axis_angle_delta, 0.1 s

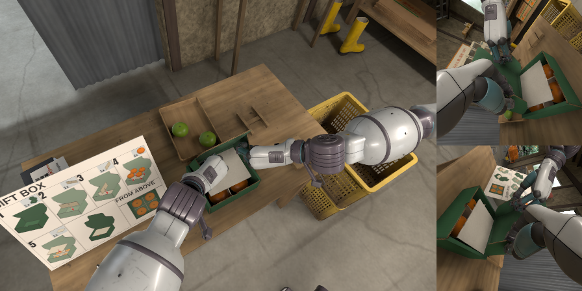R 628 -129 189, 68 -20 -70, 39 91 12, 0, tips 21 47 153, 29 64 155, 5 67 154. L 663 32 190, 48 -9 -87, -4 99 -13, 0, tips 22 -47 152, 30 -65 154, 6 -67 154. Base. Camera 424 229 910, 34 -35 -87, -66 -75 5

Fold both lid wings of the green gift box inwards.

right position: -1.7 0.2 -2.1; rotation: -0.26 -0.96 0.08 10.4; thumb: 0.3 1.9 -0.7; index: 0.0 -1.2 -0.5; middle: 0.0 -0.5 -0.2
left position: -1.9 0.4 -1.9; rotation: -0.16 -0.98 -0.12 9.8; thumb: 0.3 -1.7 -0.6; index: -0.1 0.9 -0.4; middle: 0.0 0.5 -0.2
base: 0.0 0.0 0.0
